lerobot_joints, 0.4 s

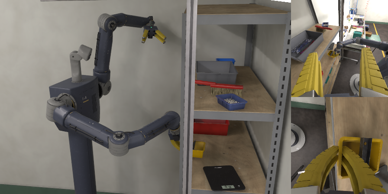R joints 76 13 -76 80 -132 88 -60, 685 78 1000, 18 37 -91, 97 11 24, 1. L joints 170 -7 115 102 -43 -154 136, 398 349 1586, 52 -77 -38, -81 -58 8, 110. Camera 1148 -1492 1889, -39 86 -33, 92 40 -2
{"right_j1.pos": 75.9, "right_j2.pos": 12.7, "right_j3.pos": -75.6, "right_j4.pos": 80.3, "right_j5.pos": -132.1, "right_j6.pos": 88.3, "right_j7.pos": -59.8, "right_grip.pos": 1, "left_j1.pos": 169.6, "left_j2.pos": -6.6, "left_j3.pos": 115.1, "left_j4.pos": 102.1, "left_j5.pos": -43.2, "left_j6.pos": -154.0, "left_j7.pos": 136.0, "left_grip.pos": 100}

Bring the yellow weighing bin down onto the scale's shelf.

{"right_j1.pos": 75.2, "right_j2.pos": 7.9, "right_j3.pos": -74.6, "right_j4.pos": 69.3, "right_j5.pos": -132.5, "right_j6.pos": 86.2, "right_j7.pos": -64.6, "right_grip.pos": 0, "left_j1.pos": 169.6, "left_j2.pos": -6.5, "left_j3.pos": 115.1, "left_j4.pos": 102.1, "left_j5.pos": -43.2, "left_j6.pos": -154.1, "left_j7.pos": 136.0, "left_grip.pos": 100}
